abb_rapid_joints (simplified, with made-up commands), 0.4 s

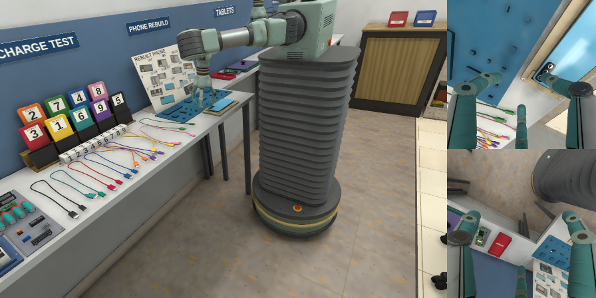R joints 107 54 -81 124 -115 129 117, 377 -246 1084, 0 0 -100, 0 100 0, 142, tips 0 -82 147, 71 41 147, -71 41 147. L joints 91 58 -110 122 -135 93 -81, 417 311 849, 7 12 -99, -50 -86 -14, 74, tips 0 45 147, 39 -23 147, -39 -22 147. Torso joints 350. Base. Camera -328 1200 1310, 49 -68 -54, -84 -54 -8
T_ROB_R: MoveAbsJ [107.3,54.1,-81.4,123.7,-114.7,128.5,116.7], v10, fine, tool0;
T_ROB_R: g_MoveTo 142.1;
T_ROB_R: Set_thumb [0.0,-81.9,146.6];
T_ROB_R: Set_index [70.8,40.7,146.7];
T_ROB_R: Set_middle [-71.1,40.7,146.6];
T_ROB_L: MoveAbsJ [91.2,57.7,-110.2,121.7,-134.5,93.4,-81.2], v10, fine, tool0;
T_ROB_L: g_MoveTo 74.0;
T_ROB_L: Set_thumb [0.0,45.0,146.8];
T_ROB_L: Set_index [38.7,-22.6,146.6];
T_ROB_L: Set_middle [-39.2,-22.4,146.6];
Set_torso [350.2];
Set_base [0.0,0.0,0.0];

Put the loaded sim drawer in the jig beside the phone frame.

T_ROB_R: Set_thumb [0.0,-81.6,146.7];
T_ROB_R: Set_index [70.6,40.8,146.8];
T_ROB_R: Set_middle [-70.9,40.8,146.7];
T_ROB_L: MoveAbsJ [92.7,57.9,-109.9,122.1,-133.6,94.6,-82.1], v30, fine, tool0;
T_ROB_L: g_MoveTo 74.1;
T_ROB_L: Set_thumb [0.0,45.5,147.3];
T_ROB_L: Set_index [38.6,-23.0,146.8];
T_ROB_L: Set_middle [-39.0,-22.0,146.8];
Set_base [-0.1,0.0,0.0];
